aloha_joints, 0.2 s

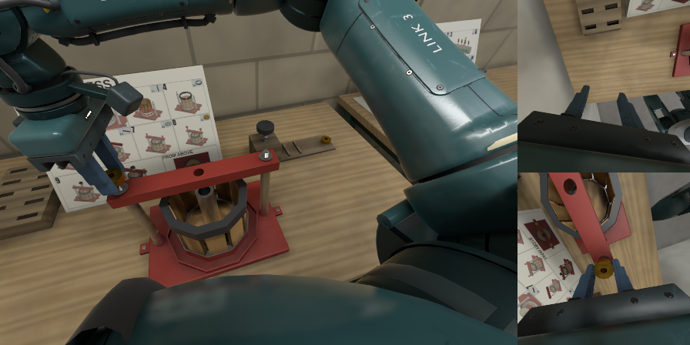R joints 115 5 -98 89 -65 85 10, 398 57 238, 0 0 -100, -94 33 0, 32. L joints 109 63 -87 87 98 -110 -8, 460 397 286, 0 0 -100, -54 -84 0, 51. Torso joints 358. Base. Head -28 47. Camera 99 -38 485, 60 -32 -74, -47 -88 0
[1.907, 1.108, -1.519, 1.512, 1.710, -1.926, -0.137, 0.46, 2.010, 0.091, -1.714, 1.554, -1.133, 1.482, 0.183, 0.29, 0.358, 0.000, 0.000, 0.000, -0.494, 0.826]

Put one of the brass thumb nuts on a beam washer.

[1.907, 1.108, -1.519, 1.512, 1.710, -1.926, -0.137, 0.46, 2.003, 0.091, -1.719, 1.561, -1.141, 1.472, 0.187, 0.17, 0.358, 0.000, 0.000, 0.000, -0.494, 0.826]
